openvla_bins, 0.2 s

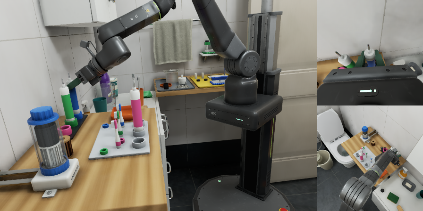R -325 -66 850, -82 54 21, 3 -32 95, 27. Camera 313, -7 -95 -32

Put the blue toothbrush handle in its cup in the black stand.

129 133 129 128 128 128 0
